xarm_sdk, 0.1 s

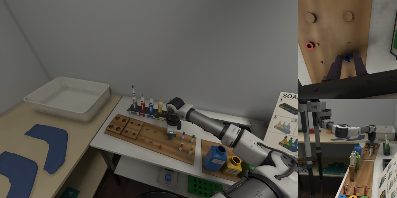R 666 -23 821, 0 0 -100, 100 3 0, 29. Base. Camera 253 16 1427, 75 15 -65, 19 -98 0
arm.set_servo_cartesian([666.0, -23.0, 821.1, 179.9, -0.1, 91.7])
arm.set_gripper_position(221)
base.move(0.0, 0.0, 0.0)

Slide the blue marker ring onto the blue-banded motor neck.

arm.set_servo_cartesian([666.2, -23.0, 821.0, 179.8, -0.1, 91.7])
arm.set_gripper_position(0)
base.move(-0.2, 0.0, 0.0)
